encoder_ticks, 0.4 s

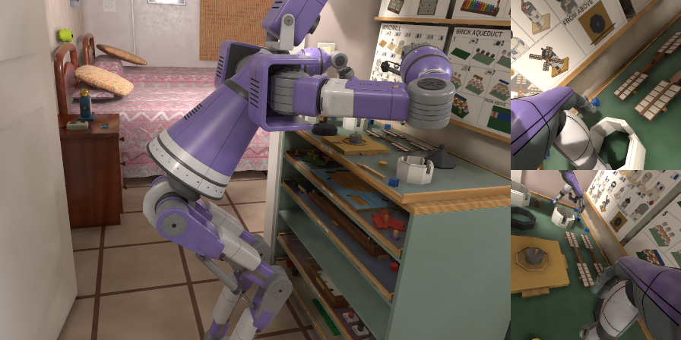R joints 126 45 -74 111 83 -71 22, 530 -69 964, 1 0 -100, 71 70 1, 51, tips 15 14 125, 24 80 125, 6 80 125, -10 40 66. L joints 116 63 -73 78 84 -61 0, 636 379 895, 0 0 -100, -97 23 0, 96, tips 15 10 124, 24 -104 124, 6 -104 125, -10 -40 66. Torso joints 301. Base. Camera -306 -1131 1235, 30 89 -35, 95 -30 5
3476,2565,1205,3307,2989,1245,2302,51,15,14,125,24,80,125,6,80,125,-10,40,66,3364,2765,1222,2935,3000,1351,2053,96,15,10,124,24,-104,124,6,-104,125,-10,-40,66,301,0,0,2048

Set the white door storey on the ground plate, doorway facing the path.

3476,2565,1205,3309,2988,1244,2304,51,15,14,125,24,80,125,6,79,125,-10,40,66,3325,2770,1219,2941,2992,1392,2055,96,15,10,124,24,-104,124,6,-104,125,-10,-40,66,301,0,0,2048
